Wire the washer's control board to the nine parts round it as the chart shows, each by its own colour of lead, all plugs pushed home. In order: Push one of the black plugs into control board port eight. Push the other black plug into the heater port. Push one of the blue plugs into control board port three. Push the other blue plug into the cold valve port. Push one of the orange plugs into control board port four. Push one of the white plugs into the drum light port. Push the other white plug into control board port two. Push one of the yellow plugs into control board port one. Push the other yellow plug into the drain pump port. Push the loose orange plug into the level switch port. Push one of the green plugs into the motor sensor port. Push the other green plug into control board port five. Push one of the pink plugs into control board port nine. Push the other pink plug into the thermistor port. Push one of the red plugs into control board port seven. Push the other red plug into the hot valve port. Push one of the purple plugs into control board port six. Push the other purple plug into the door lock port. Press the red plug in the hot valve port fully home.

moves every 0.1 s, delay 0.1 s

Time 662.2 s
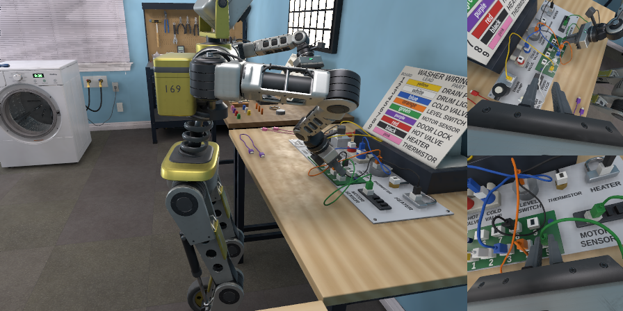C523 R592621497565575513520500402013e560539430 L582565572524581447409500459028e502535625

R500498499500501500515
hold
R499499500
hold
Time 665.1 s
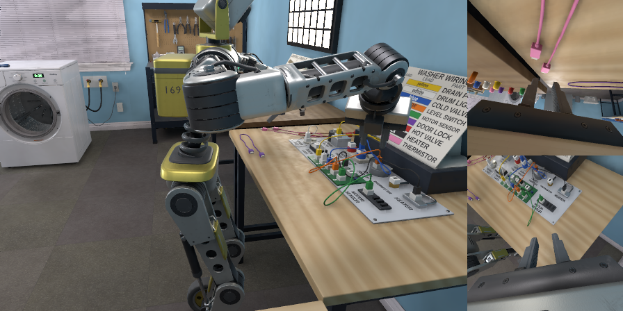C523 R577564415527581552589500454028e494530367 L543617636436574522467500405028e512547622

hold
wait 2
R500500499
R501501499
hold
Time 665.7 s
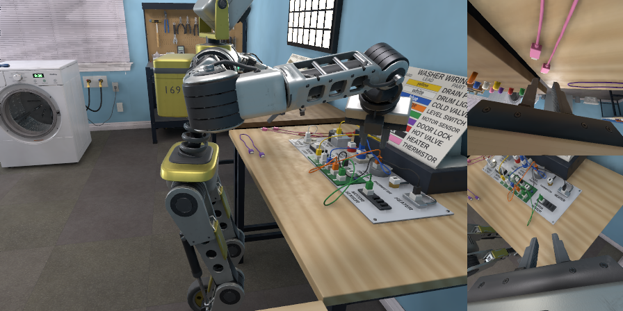C523 R577565415527581552589500454028e494530367 L543617636437574522467500406028e512547622

hold
hold
L494512503500505500500
L488524506500510500500
L488525506500508500500
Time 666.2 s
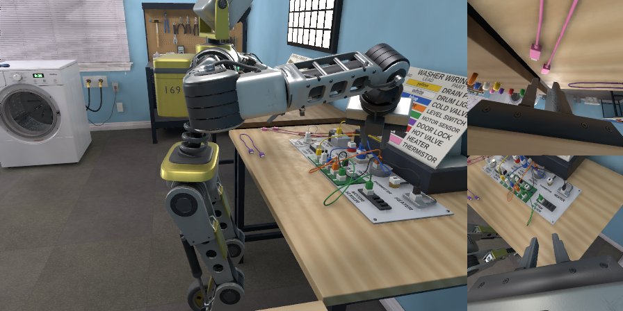C523 R577565415527581552589500454028e494530367 L543619636437574524464500407028e512548622

L491520504
L495513502
L498507501
hold
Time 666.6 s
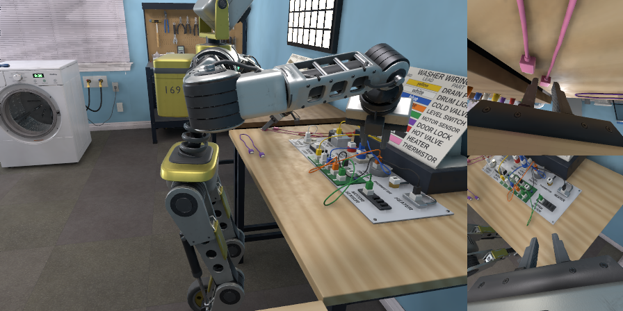C523 R577565415527581552589500454028e494530367 L538628638439574528458500409028e510549622

hold
L500500500500500500472
hold
hold
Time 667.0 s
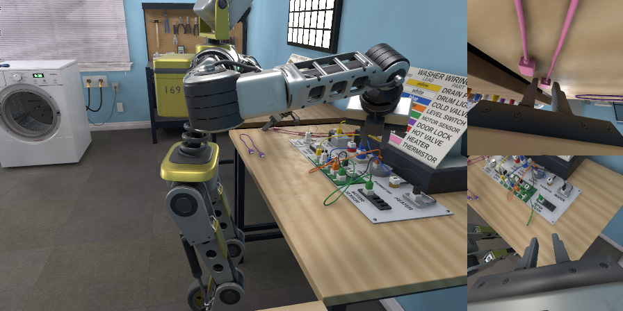C523 R577565415527581552589500454028e494530367 L538629638439574528458500409020e511550622

hold
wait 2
L499482500495499497500
L498463499490498493500
L494453496486497490500
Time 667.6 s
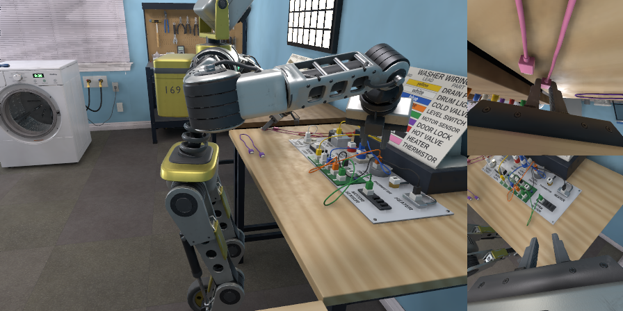C523 R577565415527581552589500454028e494530367 L538626638440576526458498409017e509548623

L492450494482496489500
L490451493479497488500
L488453491478497486500
L487453490477498485500
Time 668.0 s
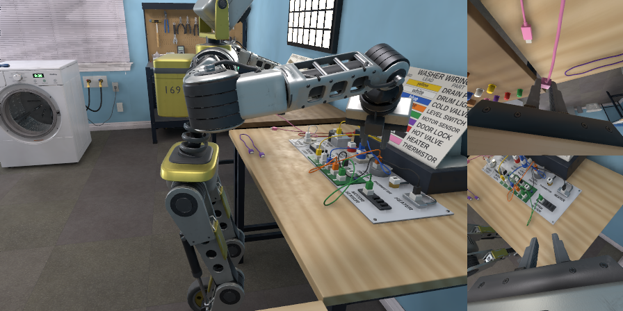C523 R577565415527581552589500454028e494530367 L535605636454589502461482410017e492533626

L487453491477499485500
L484453491478500485500
L481454491480501485500
L476459491485502486500
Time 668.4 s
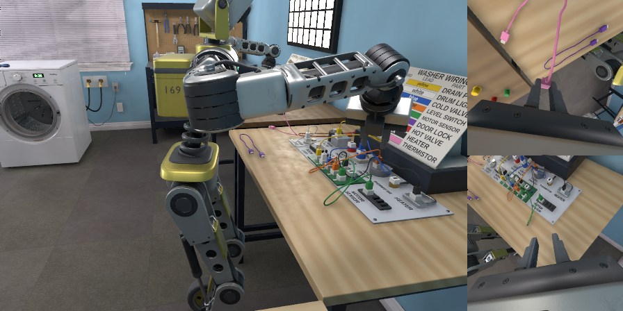C523 R577565415527581552589500454028e494530367 L529584632475593471455463419017e475523624

L472467492489503488500
L471473494494505490500e466487484
L472477496498507492500e472482483
L475480498502507494500e478480483
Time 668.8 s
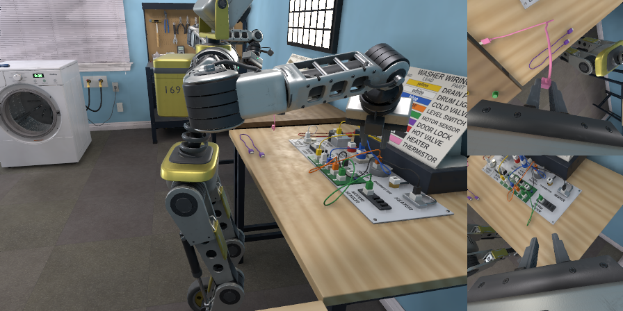C523 R577565415527581552589500454028e494529367 L517569629491590457444460428017e458518618

L478481501504507496500e482486485
L482481502505508497500e486492488
L485482502506508499500
L489483501506508499500
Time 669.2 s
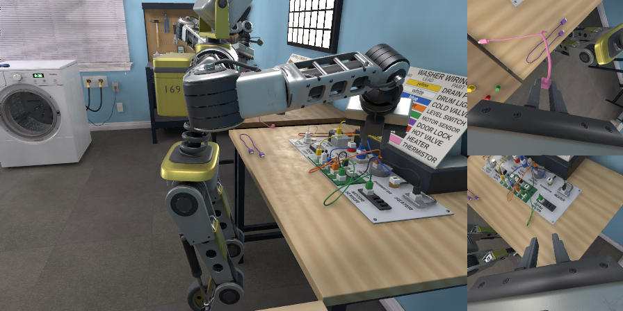C523 R577565415527581552589500454028e494530367 L507560628493592462433468433017e450511611

L493483499505509499500
L498484494505510499500
L503486488505511500500
L511489475504514499500
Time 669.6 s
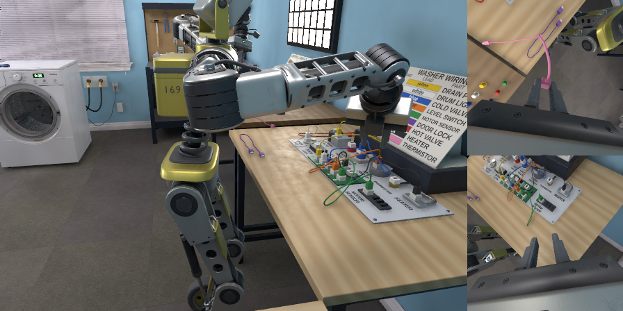C523 R577565415527581552589500454028e494530367 L504552627490595471423475441017e447509608

L519492461502518499500
L524497452499521499500
L526500448496521498500e519492509
L526503445492519498500e523490510
